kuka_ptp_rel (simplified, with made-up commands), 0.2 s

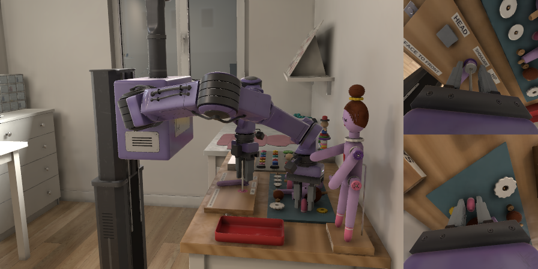R joints 105 34 58 94 -55 -78 5, 527 -156 30, 0 1 -100, -94 34 0, 27. L joints 95 32 75 126 -66 -92 -13, 337 44 47, 0 -1 -100, 71 -70 0, 37. Torso joints 679. Base. Camera 451 -1228 438, -20 96 -19, 98 20 -2

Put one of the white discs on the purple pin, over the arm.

L: PTP_REL {A1 0.46, A2 0.32, A3 0.32, A4 0.01, A5 0.78, A6 -0.33, A7 -0.81}
